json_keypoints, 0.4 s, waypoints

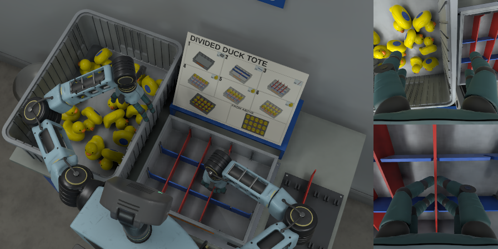R 375 -55 49, 0 0 -100, 14 -99 0, 0, tips 18 -8 130, 19 7 131, -19 7 131, -19 -7 131. L 410 291 255, 0 0 -100, 0 -100 0, 112, tips 19 66 131, 19 -66 131, -19 -66 131, -19 66 131. Base. Camera -103 -261 1699, 34 23 -91, 53 -85 -1
{"right": {"points": [375.5, -55.5, 169.4, 373.9, -45.4, 49.4, 376.7, -65.2, 49.4], "thumb": [18.3, -7.5, 130.0], "index": [18.6, 7.3, 130.9], "middle": [-18.6, 7.5, 130.6], "ring": [-18.6, -7.2, 130.5]}, "left": {"points": [410.0, 291.2, 375.1, 409.9, 225.1, 255.2, 409.9, 356.8, 255.0], "thumb": [18.6, 66.1, 131.0], "index": [18.6, -66.1, 131.0], "middle": [-18.6, -66.1, 131.0], "ring": [-18.6, 66.1, 131.0]}, "base": [0.0, 0.0, 0.000]}

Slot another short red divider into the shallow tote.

{"right": {"points": [376.0, -57.1, 195.6, 374.5, -43.3, 75.6, 378.4, -70.9, 75.6], "thumb": [18.3, -11.0, 130.0], "index": [18.6, 12.8, 131.0], "middle": [-18.6, 13.0, 130.6], "ring": [-18.6, -10.8, 130.5]}, "left": {"points": [410.4, 291.3, 374.9, 410.3, 225.2, 255.0, 410.2, 356.9, 254.7]}}
